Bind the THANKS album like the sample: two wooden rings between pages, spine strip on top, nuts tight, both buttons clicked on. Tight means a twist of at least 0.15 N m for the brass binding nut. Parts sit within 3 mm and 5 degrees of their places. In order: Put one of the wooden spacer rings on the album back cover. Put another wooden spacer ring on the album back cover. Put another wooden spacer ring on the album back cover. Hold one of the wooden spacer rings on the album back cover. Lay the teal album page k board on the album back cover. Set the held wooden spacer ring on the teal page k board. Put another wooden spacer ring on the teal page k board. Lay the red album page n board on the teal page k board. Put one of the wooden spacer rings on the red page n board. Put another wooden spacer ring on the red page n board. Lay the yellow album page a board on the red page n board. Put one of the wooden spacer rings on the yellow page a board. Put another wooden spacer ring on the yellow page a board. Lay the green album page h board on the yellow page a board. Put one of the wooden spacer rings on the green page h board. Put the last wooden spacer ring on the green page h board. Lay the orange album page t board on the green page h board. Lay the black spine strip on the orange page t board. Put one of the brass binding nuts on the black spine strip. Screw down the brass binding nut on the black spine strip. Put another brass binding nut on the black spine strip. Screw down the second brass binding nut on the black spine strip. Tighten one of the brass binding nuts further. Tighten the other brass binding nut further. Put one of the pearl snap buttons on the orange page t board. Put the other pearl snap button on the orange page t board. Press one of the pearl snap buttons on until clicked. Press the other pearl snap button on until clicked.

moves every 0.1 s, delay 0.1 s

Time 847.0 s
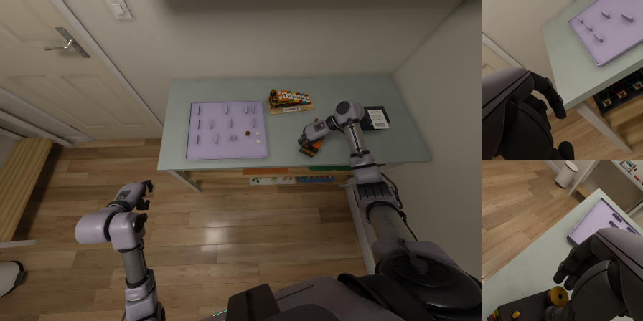C569 R582677337500600500402500481022t515528624i522566625m505564625r489540566l473538559e604628266 L410660272500600500514500401015t515475609i523433609m505457574r489460566l473462559e432649179 E483569

R500500500t500498500i500496500m500496500
R500500500500504500500i500496500m500501500
R500500500500515500500t500501500i500500499
R501500500500529500500t501508499i500499499m500498499r500500499l500500499
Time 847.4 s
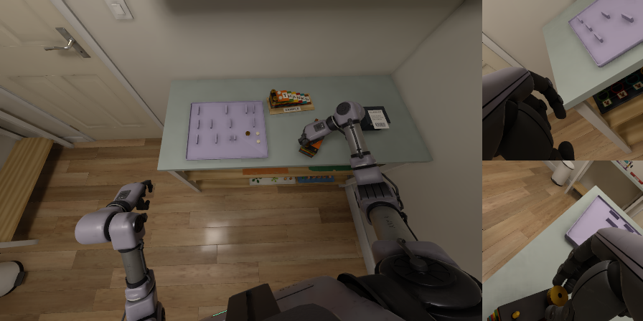C569 R581677338500600500401500490023t515526624i522563625m505564625r489540566l473538559e606628263 L410660272500600500514500401015t515475609i523433609m505457574r489460566l473462559e432649179 E483569

R502500499500543499500t501512498i500497499m500496499r500500497l500500497
R501500499500552500500t501512497i500495499m500494498
R499500499501557500500r500500497
R499500499501559500500t501510497i500495499m500493498r500500497l500500498
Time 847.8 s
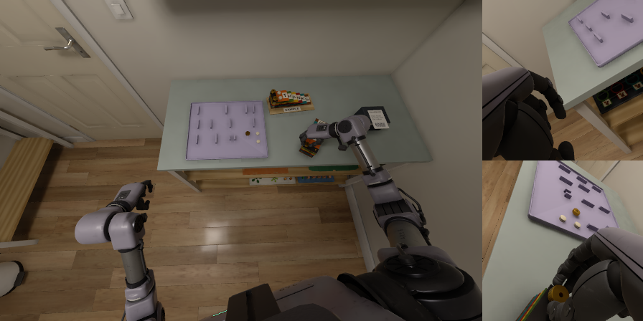C569 R582677337501600499423502563017t515531624i522563625m505564625r489540562l473537556e618627247 L410660272500600500514500401015t515475609i523433609m505457574r489460566l473462559e431649179 E483569

R498500499501559501500l500500498
R499500500501558501500r500500497l500500498
R499500501501559500500l500501498
R499500501501559499500m500493497r500501497l500501498
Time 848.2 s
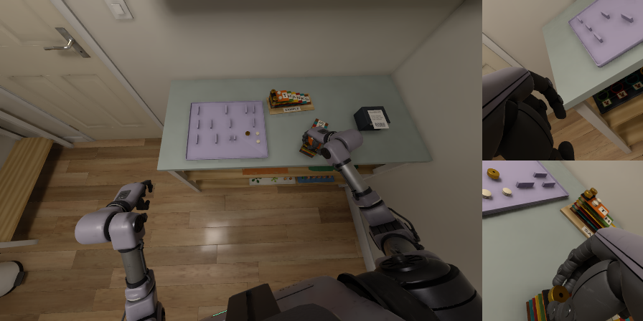C569 R582677337499600499482501598017t515531624i522562625m505564625r489540559l473538554e608638236 L410660272500600500514500401015t515475609i523433609m505457574r489460566l473462559e432649179 E483569

R499500501501560499500
R500500500500559499500r500501498l500501498
R500500500500560499500
R500500500499559499500
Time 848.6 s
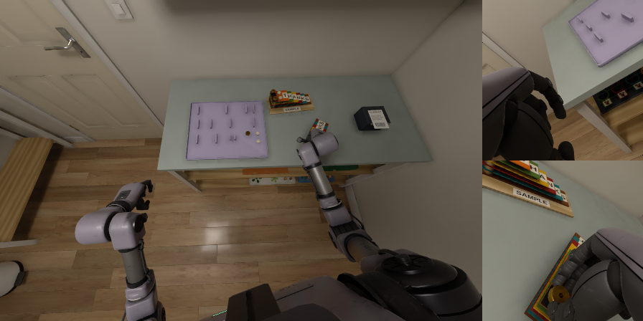C569 R582677338499600500560501580017t515531624i522562625m505563625r488541557l472539552e581649239 L410660272500600500514500401015t515475609i523433609m505457574r489460566l473462559e432649179 E483569

R499500500499554499500r500501499l500501499
R500500500499545498500
R500500500500527498500
R500500500500512499500
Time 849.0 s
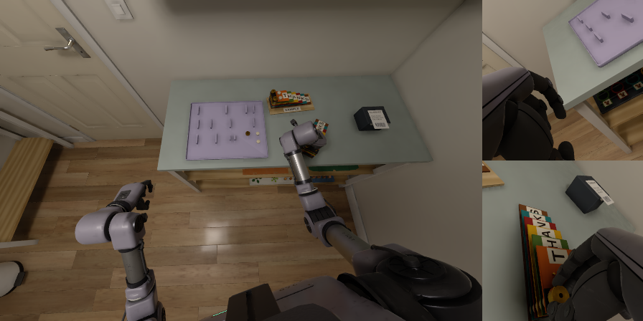C569 R582677338500600500595500531017t515531624i522562625m505563625r488542556l472540551e567648250 L410660272500600500514500401015t515475609i523433609m505457574r489460566l473462559e432649179 E483569

hold
hold
R501500499t501508498i500497499m500495498
Rt500503500i500499500m500498500
R501499498499499500500t500499500i500501500m500501500
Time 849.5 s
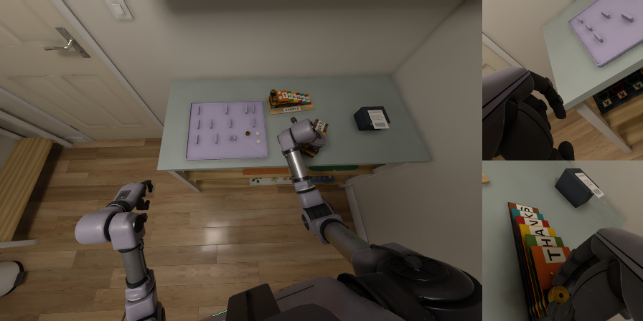C569 R582677338500600500596500529017t515531624i522562625m505563625r488542556l472540551e567648251 L410660272500600500514500401015t515475609i523433609m505457574r489460566l473462559e432649179 E483569

R501499499
R501498499500498500500t500499500i500501500m500501500
R500495500500495500500i500501500m500501500
R500494500500484500500t500498500i500503500m500503500
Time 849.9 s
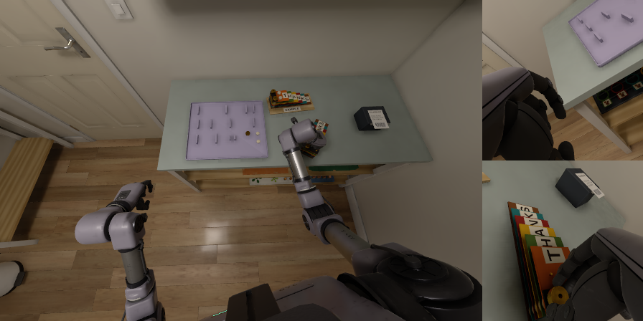C569 R582676337500600500595500532021t515528624i522564625m505565625r488542556l472540551e567648250 L410660272500600500514500401015t515475609i523433609m505457574r489460566l473462559e432649179 E483569

R500494500500471500500t500497500i500504500m500504500
R500496500500457500500t500496500i500505500r500499504l500498504
R500498500500448500500m500502500r500499505l500499504
R500499500501442500500r500500506l500499505
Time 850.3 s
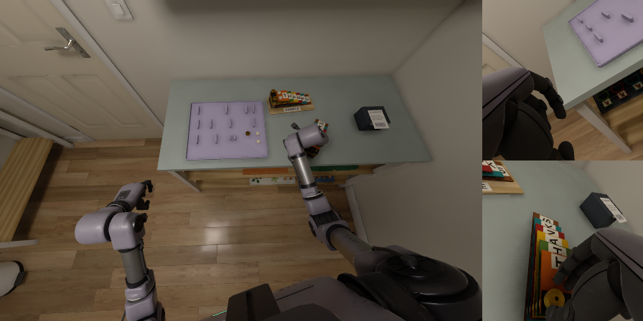C569 R582674337500600499572500569028t514525624i522568625m505569625r488542558l473539553e579649241 L410660272500600500514500401015t515475609i523433609m505457574r489460566l473462559e432649179 E483569

R500499499501440501500m500501500r500499505l500499505
R500499499500441501500i500501500r500499505
R500499500500440501500l500499503
R500499500500440501500
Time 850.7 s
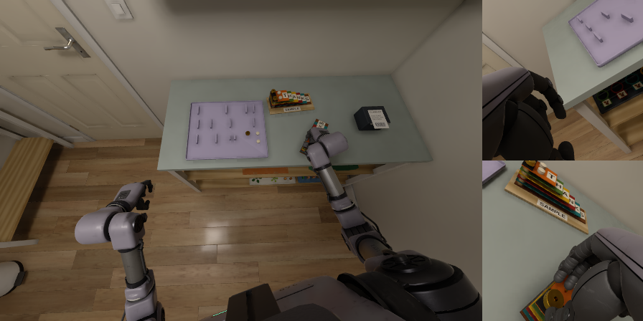C569 R582674337501600500498500600030t514524624i523570625m505570625r489540565l473538558e607639236 L410660272500600500514500401015t515475609i523433609m505457574r489460566l473462559e432649179 E483569

R500500500500440502500
R501500500499441502500
R501499501499443501500
R500498501500441501500
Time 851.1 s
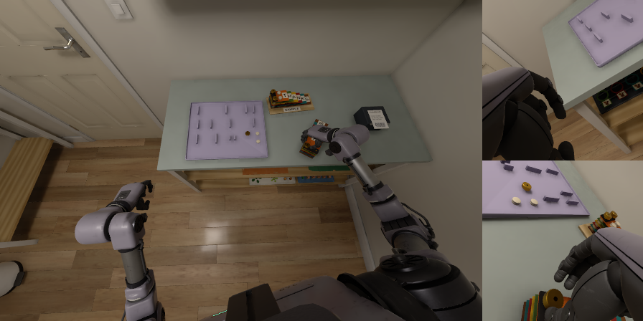C569 R582675337502600500418502557031t514524624i523570625m505570625r489540566l473537559e620626246 L410660272500600500514500401015t515475609i523433609m505457574r489460566l473462559e432649179 E483569

R499498501500442502500
R499500501499449502500
R499502501499459501500
R499506500499474500500
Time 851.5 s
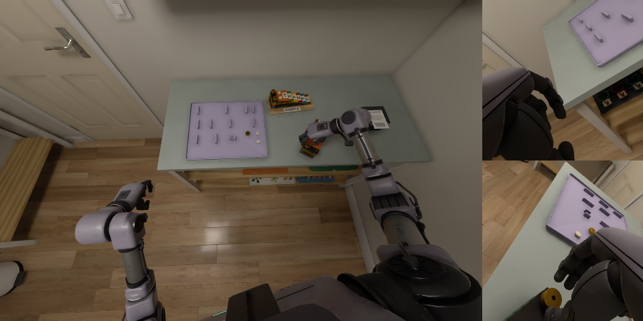C569 R582675337500600501400500490031t514524624i523570625m505570625r489540566l473537559e608627262 L410660272500600500514500401015t515475609i523433609m505457574r489460566l473462559e432649179 E483569

R499508499499488500500
hold
R501502500
hold
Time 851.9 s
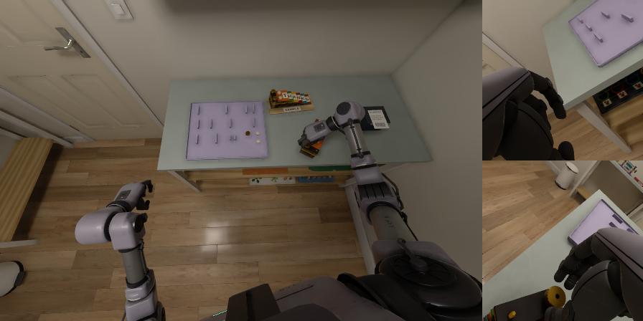C569 R582677337499600500402499479031t514524624i523570625m505570625r489540566l473537559e604628265 L410660272500600500514500401015t515475609i523433609m505457574r489460566l473462559e432649179 E483569

R500500500
Rt501501500m500499500
R500500499t501505500i500496500m500495500
R501500498500501500500i499493500
R501500498500502500500t500504500i499491500m500495500
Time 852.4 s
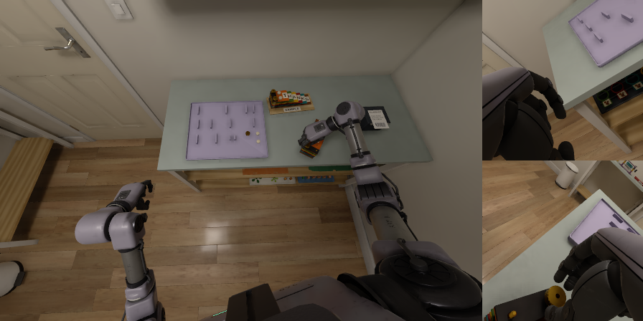C569 R582677337500600500402500480024t515527624i522567625m505566625r489540566l473537559e604628265 L410660272500600500514500401015t515475609i523433609m505457574r489460566l473462559e432649179 E483569

Rt500499500i500496500m500495500
R500500500500501500500t500501500i500501500m500499500
R500500500500504500500t501506498i500500499m500499499r500500499
R500500501500515500500r500500497l500500498
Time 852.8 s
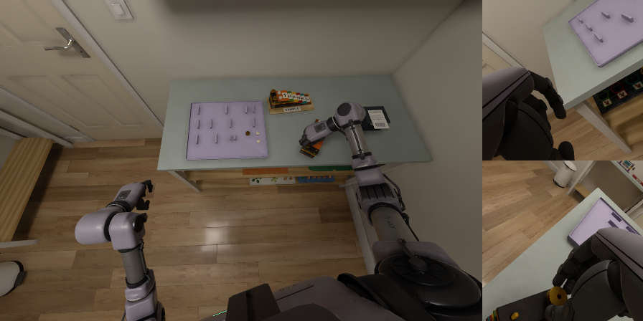C569 R582677336500600500401500483021t515528624i522564625m505563625r489540566l473537559e606628264 L410660272500600500514500401015t515475609i523433609m505457574r489460566l473462559e432649179 E483569

R500500501500529500500i500498500
R499500501500543500500t500505499i500497499m500498499r500500497l500500497
R499501501500553500500t501505499i500495499r500500497
R499501500500558500500t501507499m500497499l500500498
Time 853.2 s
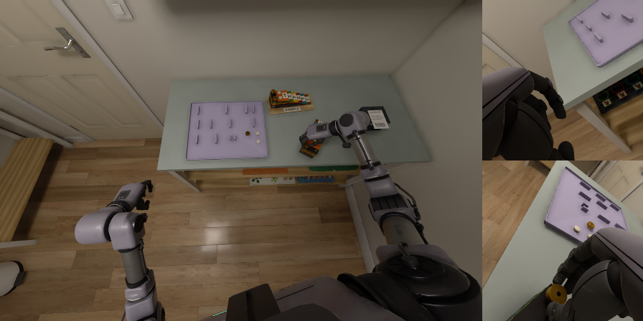C569 R582677337501600499407501537018t514530623i522564625m505562624r489541562l473537556e616627251 L410660272500600500514500401015t515475609i523433609m505457574r489460566l473462559e432649179 E483569

R498500500501558500500t502508499i500494499r500500497l500500498
R498500501501560500500t502509498m500497499l500500498
R498500501502558500500t502511497i499493498m500497499r500501497l500501498
R499500501501560500500l500501498
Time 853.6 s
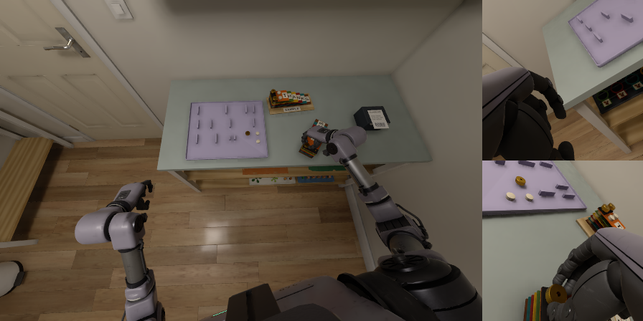C569 R582677337500600499462501593017t514530624i522563625m505561624r488541558l473538554e613634237 L410660272500600500514500401015t515475609i523433609m505457574r489460566l473462559e432649179 E483569

R499500501501560500500t502511497i499492498m500496499r500501498l500501498
R499500501501561499500r500501498l500501498
R500500501500560499500
R500500501500559499500
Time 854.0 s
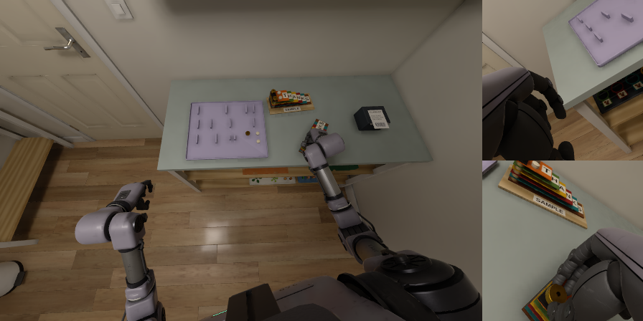C569 R582677337499600500543501590017t514531624i522563625m505561624r488542556l473539552e587648237 L410660272500600500514500401015t515475609i523433609m505457574r489460566l473462559e432649179 E483569

R500500501499559499500
R499500500499553498500m500497499r500501500l500501499
R499500500499545498500
R500500500499527499500
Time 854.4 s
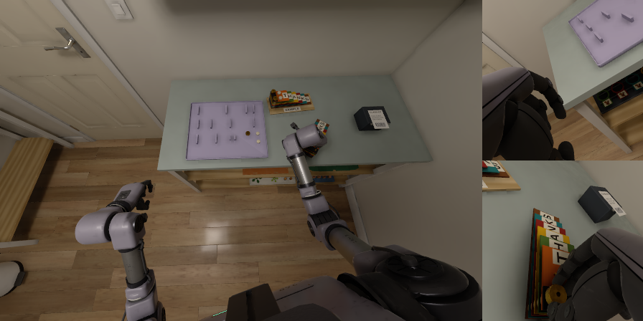C569 R582677338499600500592500539017t514530624i522563625m505561624r488543556l472540551e568648248 L410660272500600500514500401015t515475609i523433609m505457574r489460566l473462559e432649179 E483569

R500500500499512499500
Rt503509498i499493498m500498499
Rt503507498i499494498
R500500500500500500500t502506499i500495499m500499500
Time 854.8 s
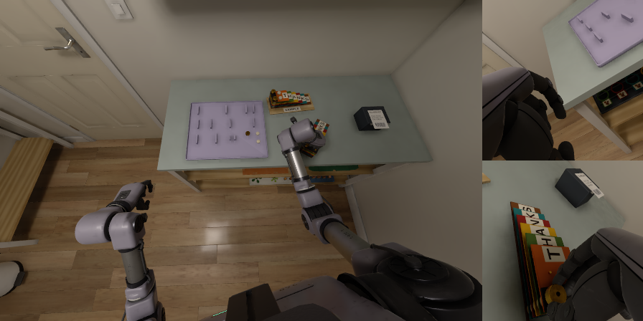C569 R582677338500600500596500529017t515530624i522563625m505561624r488543556l472540550e566648251 L410660272500600500514500401015t515475609i523433609m505457574r489460566l473462559e432649179 E483569

R500500501t500502500i500498500
Rt499500500i500501500m500501500
R500500501t499500500
R500499501500499500500t500500499m500501500
R500498501500498500500t500499500i500501500m500501500
R500496501500495500500t500497500i500503500m500503500
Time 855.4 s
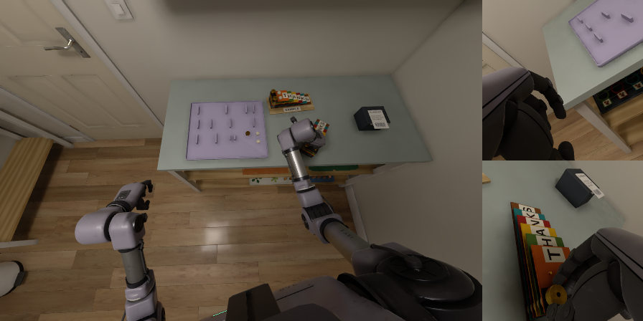C569 R582677338500600500595500530020t514528624i522565625m505562625r488543556l472540550e566648251 L410660272500600500514500401015t515475609i523433609m505457574r489460566l473462559e432649179 E483569

R500494500500484500500t501495500i501505500m500506500r500499503l500499503
R500493500500471500500m500506500r500497506l500499504
R501496498500457500500t501498500r500497507l500499504
R501499499500448500500r500498506l500499505
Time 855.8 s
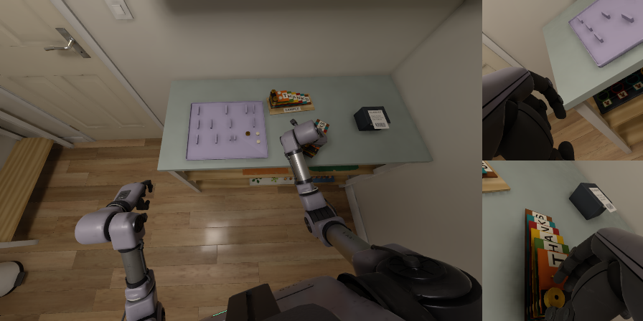C569 R582674338500600500583500555030t515524624i522569625m505568625r488541560l473539554e573649245 L410660272500600500514500401015t515475609i523433609m505457574r489460566l473462559e432649179 E483569

R501500499500442501500r500500504l500499504
R500499499500440501500r500500503l500499504
R500499499500441501500
R499500499500441501500
